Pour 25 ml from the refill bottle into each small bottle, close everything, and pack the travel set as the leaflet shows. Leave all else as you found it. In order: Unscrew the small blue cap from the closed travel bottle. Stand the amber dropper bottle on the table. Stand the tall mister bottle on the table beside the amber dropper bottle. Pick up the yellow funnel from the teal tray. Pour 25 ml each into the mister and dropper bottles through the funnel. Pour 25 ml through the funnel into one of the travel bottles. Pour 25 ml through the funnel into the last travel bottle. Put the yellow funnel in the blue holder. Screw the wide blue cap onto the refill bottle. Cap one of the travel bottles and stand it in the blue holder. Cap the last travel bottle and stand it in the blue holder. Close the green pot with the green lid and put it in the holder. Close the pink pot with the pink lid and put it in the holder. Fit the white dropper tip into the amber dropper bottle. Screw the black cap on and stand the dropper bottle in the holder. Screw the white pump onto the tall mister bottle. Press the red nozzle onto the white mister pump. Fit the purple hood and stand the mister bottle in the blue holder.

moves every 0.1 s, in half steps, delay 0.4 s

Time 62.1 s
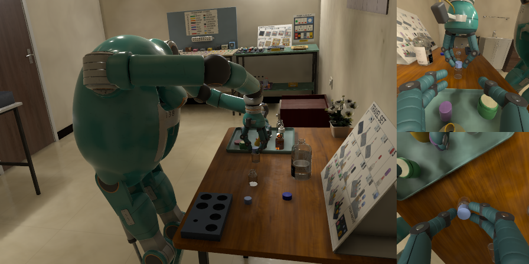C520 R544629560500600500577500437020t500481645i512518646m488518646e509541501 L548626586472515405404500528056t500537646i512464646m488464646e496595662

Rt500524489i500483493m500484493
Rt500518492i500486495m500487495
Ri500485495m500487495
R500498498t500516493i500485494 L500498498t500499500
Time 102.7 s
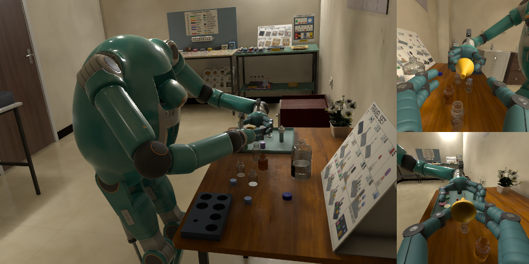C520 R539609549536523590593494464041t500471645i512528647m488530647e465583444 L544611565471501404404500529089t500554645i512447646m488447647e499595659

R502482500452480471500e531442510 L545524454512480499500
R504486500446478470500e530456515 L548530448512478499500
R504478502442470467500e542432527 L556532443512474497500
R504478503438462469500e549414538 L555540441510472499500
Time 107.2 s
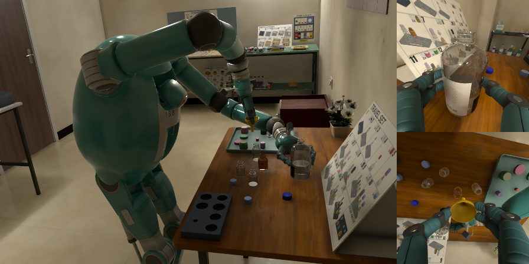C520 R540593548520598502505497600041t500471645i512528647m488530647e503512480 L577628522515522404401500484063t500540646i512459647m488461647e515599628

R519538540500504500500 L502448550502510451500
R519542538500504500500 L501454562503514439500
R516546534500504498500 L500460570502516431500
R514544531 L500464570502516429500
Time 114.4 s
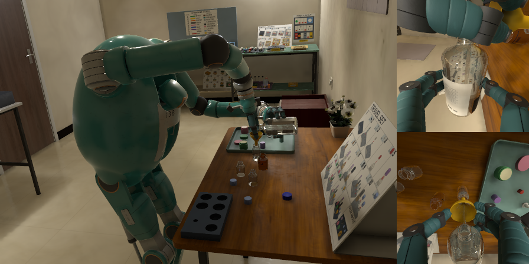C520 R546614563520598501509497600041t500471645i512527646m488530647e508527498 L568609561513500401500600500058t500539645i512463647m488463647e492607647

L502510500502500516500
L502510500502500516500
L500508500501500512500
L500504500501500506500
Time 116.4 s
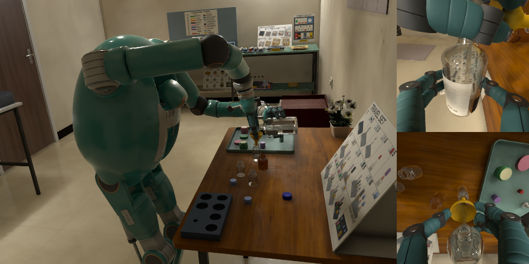C520 R546614563520598501509497600041t500471645i512527646m488530647e509527498 L568608561513500401500600500058t500539645i512463647m488463647e492607647

hold
hold
hold
hold
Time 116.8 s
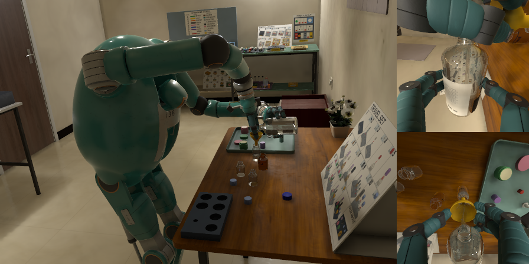C520 R546614563520598501509497600041t500471645i512527646m488530647e509527498 L568608561513500401500600500058t500539645i512463647m488463647e492607647

hold
hold
L498498500500500498500
L500500500500500500500
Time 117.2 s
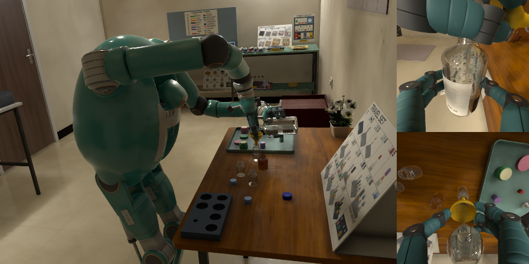C520 R546614563520598501509497600041t500471645i512527646m488530647e509527498 L568608561513500401501600500058t500539645i512463647m488463647e492607647

L500504500501500508500
L502508500502500514500
L502512500502500516500
L500510500502500516500
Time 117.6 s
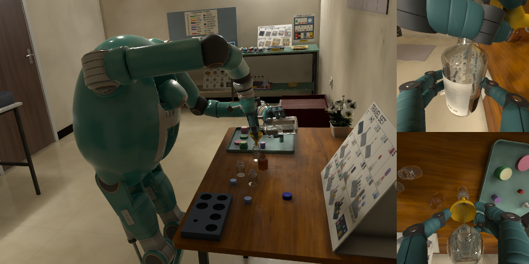C520 R546614563520598501509497600041t500471645i512527646m488530647e509527498 L568608561513500401501600500058t500539645i512463647m488463647e492607647

L500506502501500512500
L500504502501500506500
hold
hold
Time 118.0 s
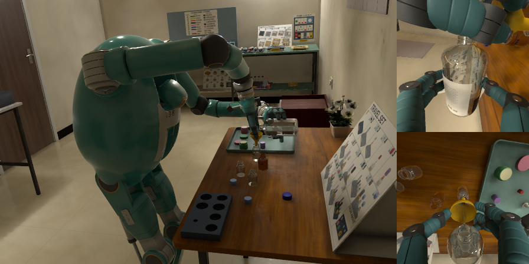C520 R546614563520598501509497600041t500471645i512527646m488530647e509527498 L569610560513502401493600501058t500539645i512463647m488463647e493607648

hold
hold
L500498500
L500494500499500492500
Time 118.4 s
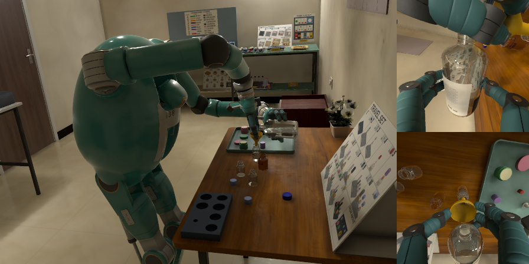C520 R546614563520598501509497600041t500471645i512527646m488530647e509527498 L569611561513503401487599502058t500539645i512463647m488463647e493606648

L500488500498500482500
L498486500498500482500
L498490500498500486500
L498494500499500492500
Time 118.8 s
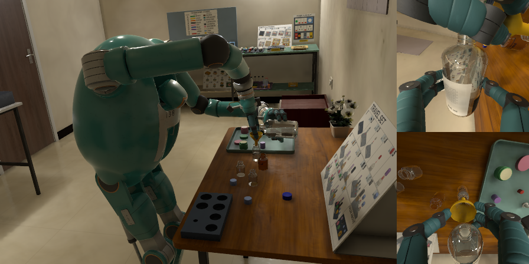C520 R546614563520598501509497600041t500471645i512527646m488530647e509527498 L569611561513503401487599502058t500539645i512463647m488463647e493606648

hold
hold
hold
L502504500501500506500
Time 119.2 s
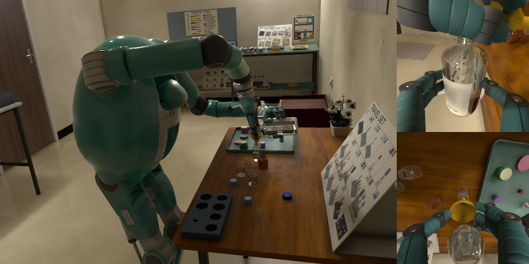C520 R546614563520598501509497600041t500471645i512527646m488530647e509527498 L568609561513500401499600500058t500539645i512463647m488463647e492607647

L502510500502500514500
L500512500502500518500
L500510500500500516500
L500506500499500512500
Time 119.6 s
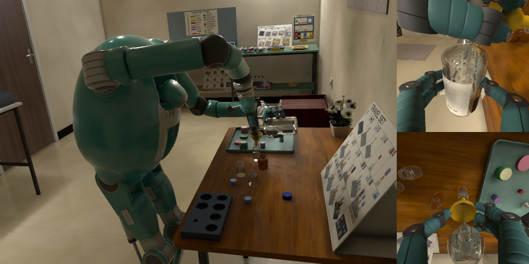C520 R546614563520598501509497600041t500471645i512527646m488530647e509527498 L568608561513500401500600500058t500539645i512463647m488463647e492607647

L500504500501500506500
hold
hold
hold
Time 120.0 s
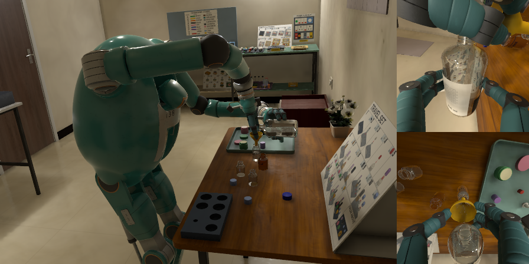C520 R546614563520598501509497600041t500471645i512527646m488530647e509527498 L568610561513502401491600501058t500539645i512463647m488463647e492607648

hold
R500490500 L502484498
R500478496 L503470496
R502472486e496476486 L506464485500500498500
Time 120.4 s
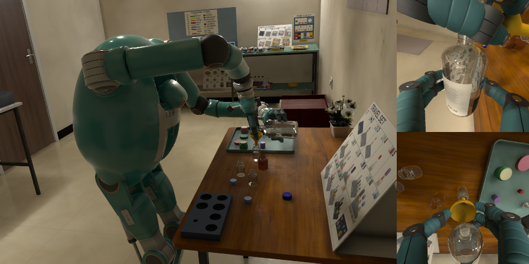C520 R546614563520598501509497600041t500471645i512527646m488530647e509527498 L569611561513503401487599501058t500539645i512463647m488463647e493606648

R507474471e495476476 L507470471
R510486452e495486462 L510484452500500498500e526496481
R513502438498500502500e494496452 L513500438500500498500e528502466
R514514434 L514510434500500498500e525506457
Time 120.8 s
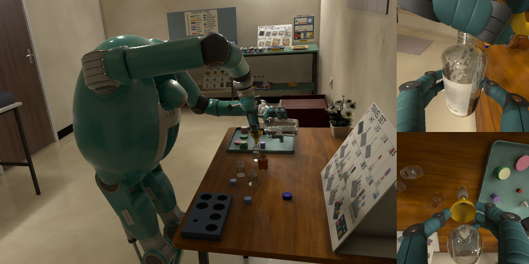C520 R546612563520598501509497600041t500471645i512527646m488530647e508526497 L569608560513503401487599501058t500539645i512463647m488463647e493606649

R513516442 L513514440500500496500e521506457
R507516459 L507514459e514506468
R505512475 L503510477
R503506490 L503504490
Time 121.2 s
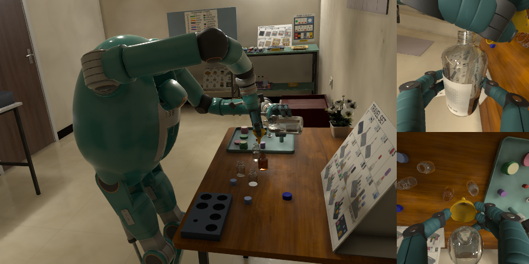C520 R548609553520598501509498600041t500471645i512527646m488530647e507522490 L571605551513503401488599501058t500539645i512463647m488463647e498605645

hold
hold
R500500500
hold
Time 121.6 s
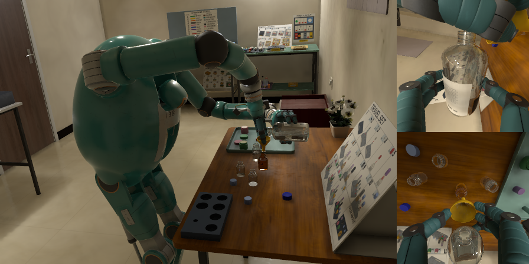C520 R550612543519598500509498600041t500471645i512527646m488530647e506524483 L573608541513502401490599501058t500539645i512463647m488463647e502606637

hold
hold
hold
hold
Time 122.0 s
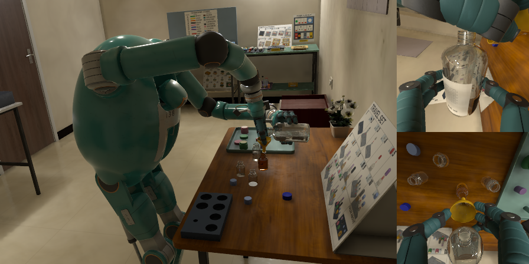C520 R550612543519598500509498600041t500471645i512527646m488530647e506524482 L573608541513502401490599501058t500539645i512463647m488463647e502606637

hold
R496504500 L496504500500500498500
R492508499 L492508501
R494508499 L492508499
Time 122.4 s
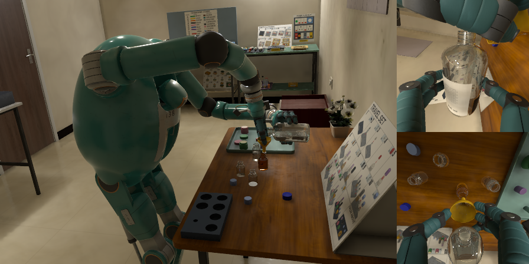C520 R550612543519598500509498600041t500471645i512527646m488530647e506524482 L573608541513502401490599501058t500539645i512463647m488463647e502606637

R496506500 L496504498
R498508500 L498504500500500498500
R498508500 L500506500
R500508500 L500508500
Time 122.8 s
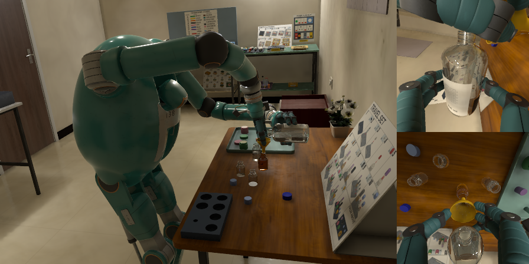C520 R550613543519598500509498600041t500471645i512527646m488530647e506524482 L573608541513502401491600501058t500539645i512463647m488463647e501607637

R500508500 L500506500
R500506500 L500504500
hold
hold
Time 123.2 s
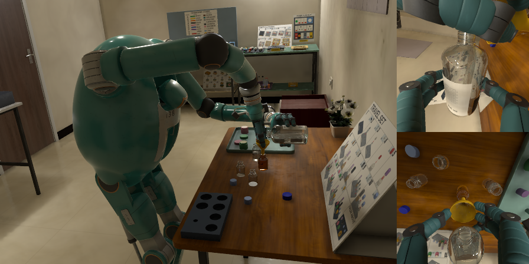C520 R549615543519598500509498600041t500471645i512527646m488530647e507525482 L572610541513502401491600501058t500539645i512463647m488463647e500608636

hold
hold
hold
hold
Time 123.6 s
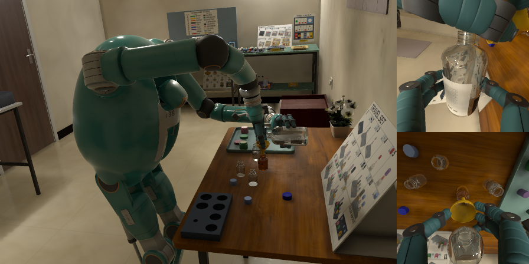C520 R549616543519598500509498600041t500471645i512527646m488530647e507526482 L572611541513502401491600501058t500539645i512463647m488463647e500608636

hold
hold
L498498500499500492500
L496496500500500484500
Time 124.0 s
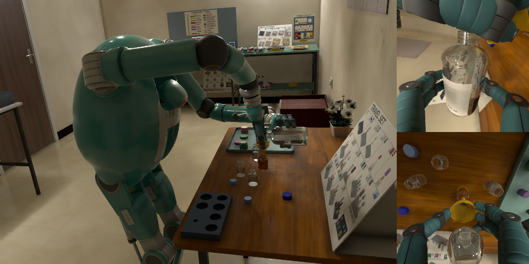C520 R549616543519598500509498600041t500471645i512527646m488530647e507526482 L572611541513502401491600501058t500539645i512463647m488463647e500608636

L496494500500500484500
L498494500499500488500
L498496500
L500498500500500498500
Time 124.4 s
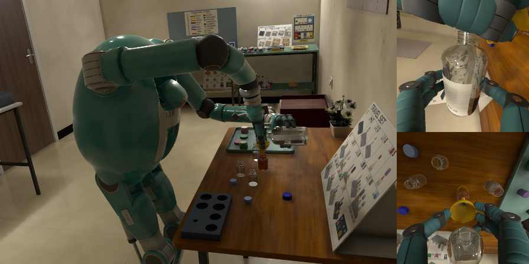C520 R549616543519598500509498600041t500471645i512527646m488530647e507526482 L572611541513501401494600500058t500539645i512463647m488463647e500608636

L500498500500500498500
hold
L500500500
hold
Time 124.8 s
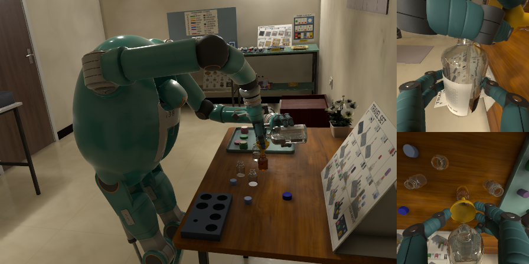C520 R549616543519598500509498600041t500471645i512527646m488530647e507526482 L571610541513500401503600500058t500539645i512463647m488463647e498609635

hold
hold
L500498500500500498500
hold
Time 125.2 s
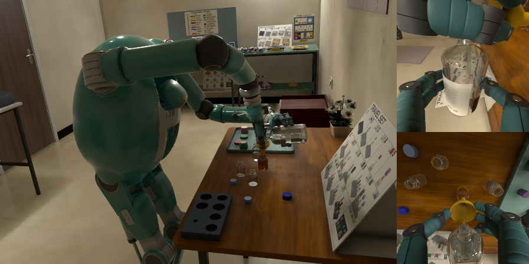C520 R549616543519598500509498600041t500471645i512527646m488530647e507526482 L571610541513499401504600500058t500539645i512463647m488463647e498609635

hold
hold
hold
hold
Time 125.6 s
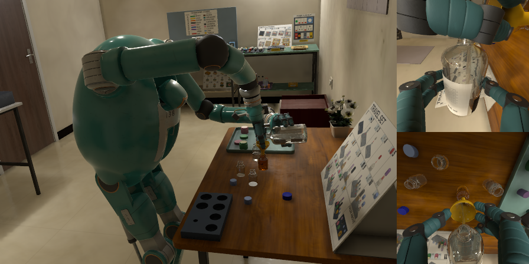C520 R549616543519598500509498600041t500471645i512527646m488530647e507526482 L571610541513499401504600500058t500539645i512463647m488463647e498609635

L500498500500500498500
hold
hold
hold
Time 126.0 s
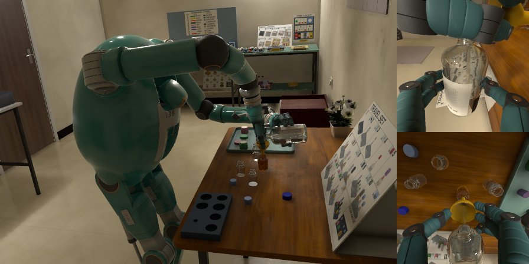C520 R549616543519598500509498600041t500471645i512527646m488530647e507526482 L571609541513499401505600500058t500539645i512463647m488463647e498609635

hold
hold
hold
hold
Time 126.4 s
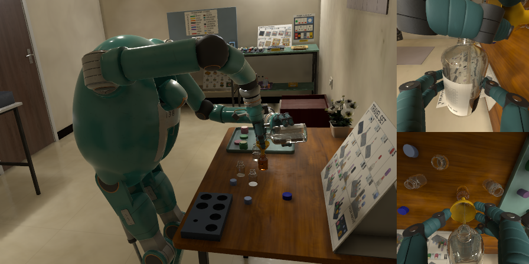C520 R549616543519598500509498600041t500471645i512527646m488530647e507526482 L571609541513499401506600500058t500539645i512463647m488463647e498609635

L500498500500500498500
Rm500492498
hold
hold
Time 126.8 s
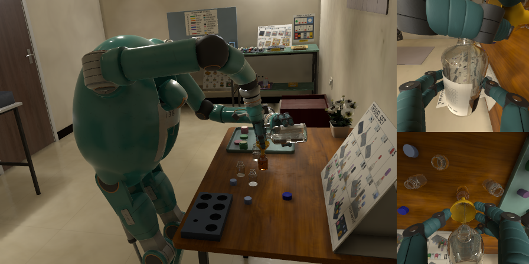C520 R549616543519598500509498600041t500471645i512527646m488530647e507526482 L571609541513499401506600499058t500539645i512463647m488463647e498609635

hold
hold
hold
L500498500500500498500
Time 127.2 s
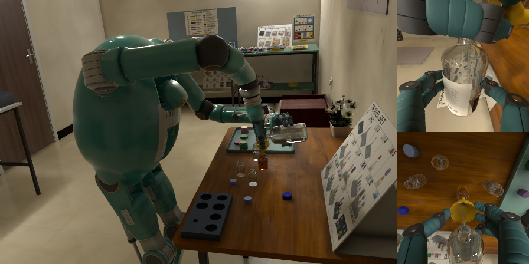C520 R549616543519598500509498600041t500470645i512527646m488529647e507526482 L571609541513499401506600499058t500539645i512463647m488463647e498609635

hold
hold
hold
hold
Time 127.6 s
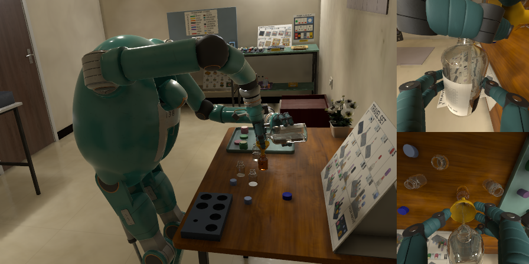C520 R549616543519598500509498600041t500470645i512527646m488529647e507526482 L571609541513499401506600499058t500539645i512463647m488463647e498609635

hold
hold
L498498500500500498500
L500500500500500500500
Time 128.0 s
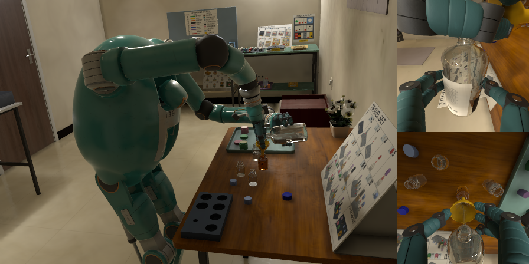C520 R549616543519598500509498600041t500470645i512527646m488529647e507526482 L571609541513498401507600499058t500539645i512463647m488463647e498609634

L502504500501500508500
L502510500502500514500
L502512500502500516500
L500510500502500516500
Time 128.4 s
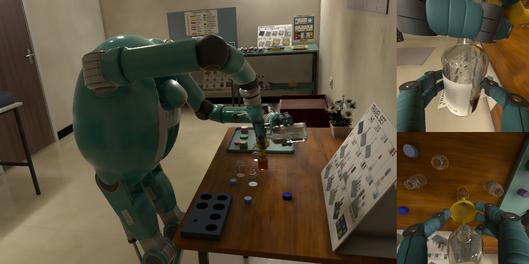C520 R549616543519598500509498600041t500470645i512527646m488529647e507526482 L571609541513498401508600499058t500539645i512463647m488463647e498609634

L500506502501500512500
L500502502501500506500
L500500500
hold
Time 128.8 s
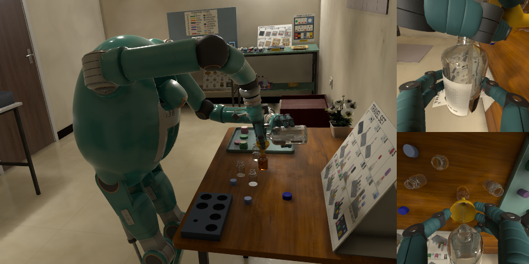C520 R549616543519598500509498600041t500470645i512527646m488529647e507526482 L572611541513500401499600500058t500539645i512463647m488463647e499609635

hold
hold
L500500500
hold
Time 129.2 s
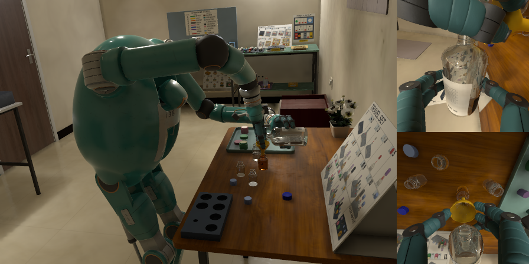C520 R549616543519598500509498600041t500470645i512527646m488529647e507526482 L572612541513502401493600501058t500539645i512463647m488463647e499608635

R500494500 L500492502500496500500
R498484500 L501478508500490500500
R492476497500498500500 L495468509500486500500
R479472490500492500500 L480468502500484500500
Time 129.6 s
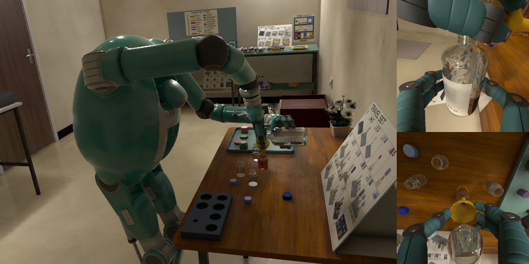C520 R549616543519598500509498600041t500470645i512527646m488529647e507526482 L572612541513502401494600501058t500539645i512463647m488463647e499608635

R464476482498484500500 L463476494500484498500e466504532
R447490474498476500500 L444490487500486498500e455506530
R438504471500472500500 L436504484500486500500e447510525
R438514471500474500500 L434512484500484500500e446512519
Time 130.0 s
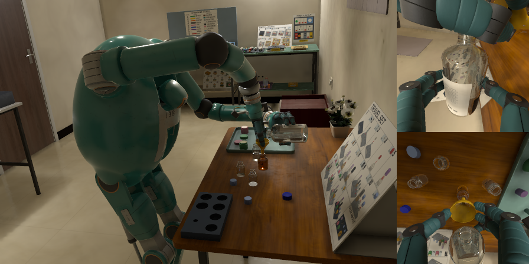C520 R548613543519598500509498600041t500470645i512527646m488529647e506524481 L572608542519502402493600501058t500539645i512463647m488463647e497609638

R447518474500478502500 L444516489500484498500e452510516
R464514484500484502500 L461512497500484498500
R481508492500492500500 L478506501498488498500
R494504497
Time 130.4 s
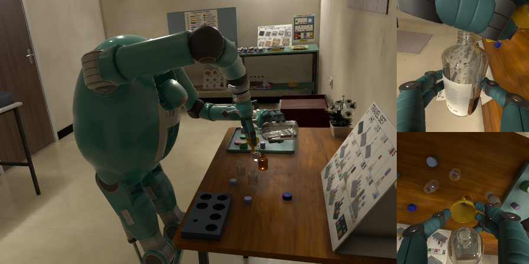C520 R538610538520598503492499600041t500470645i512527646m488529647e503519473 L561605540531502405494600500058t500539645i512463647m488463647e488610645

L498500500
L500500500
hold
hold
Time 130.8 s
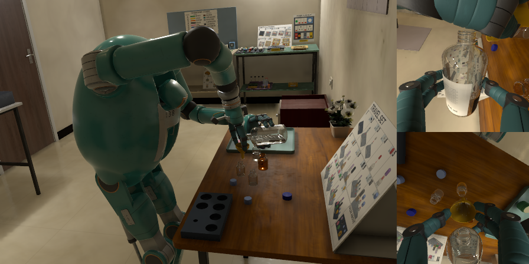C520 R529613534519598505480499598041t500470645i512527646m488529647e501519467 L552608539542501409495600499058t500539645i512463647m488463647e478612647

hold
hold
hold
hold
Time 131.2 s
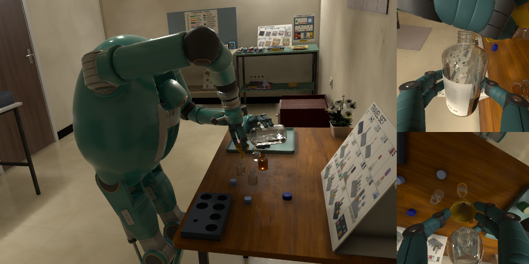C520 R529613534519598505480499598041t500470645i512527646m488529647e501520467 L552608539542501409495600499058t500539645i512463647m488463647e478612647

hold
hold
hold
R494506497 L494504497
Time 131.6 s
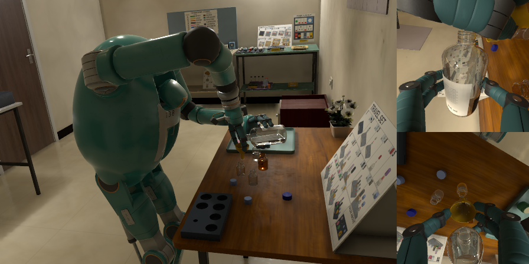C520 R529613534519598505480499598041t500470645i512527646m488529647e501520467 L552608539542501409495600499058t500539645i512463647m488463647e478612647

R489510495 L487508495
R489510495 L489508495
R494508499 L494506497
R498508500 L498508500502500498500
